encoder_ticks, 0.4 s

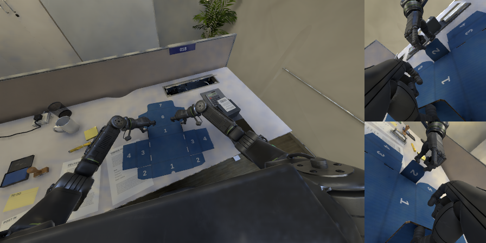R joints 29 23 -37 69 82 -55 -68, 534 -87 815, 8 24 -97, 30 92 25, 24, tips 14 15 89, 13 68 91, 5 37 62, -8 34 56, -17 33 50. L joints 29 23 -37 70 81 -55 -68, 534 86 815, 8 -24 -97, -29 92 -25, 24, tips 14 -15 89, 13 -68 91, 5 -36 62, -8 -34 55, -18 -33 50. Torso joints 800. Base. Camera 121 -17 1458, 54 -13 -83, -23 -97 0
2380,2315,1625,2835,2984,1423,1273,24,14,15,89,13,68,91,5,37,62,-8,34,56,-17,33,50,2376,2313,1629,2842,2973,1424,1274,24,14,-15,89,13,-68,91,5,-36,62,-8,-34,55,-18,-33,50,800,0,0,2048

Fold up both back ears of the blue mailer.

2349,2232,1676,2740,3083,1456,1097,29,14,10,90,13,68,92,5,37,63,-8,34,56,-17,33,50,2347,2230,1680,2742,3077,1455,1096,30,14,-10,91,13,-68,91,5,-36,63,-8,-34,55,-17,-33,50,801,0,0,2048
